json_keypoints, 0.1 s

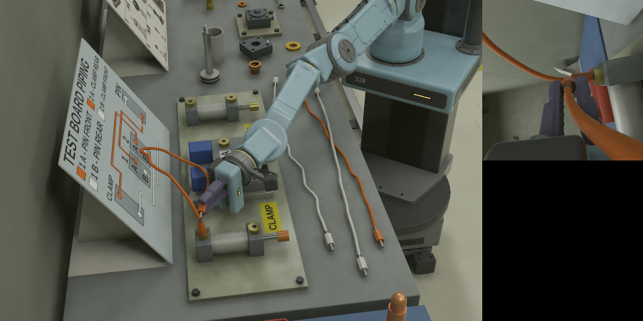R 983 -13 104, 100 -7 -5, -5 0 -100, 12. Base. Camera 1678 541 909, -64 -44 -63, -53 85 -5
{"arm": {"points": [863.1, -4.3, 109.8, 983.5, -12.6, 120.0, 981.8, -12.7, 87.6]}, "base": [0.0, 0.0, 0.000]}

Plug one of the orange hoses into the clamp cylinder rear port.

{"arm": {"points": [864.0, -1.5, 96.4, 984.2, -9.1, 96.2, 982.5, -9.2, 76.3]}, "base": [0.0, 0.0, 0.001]}
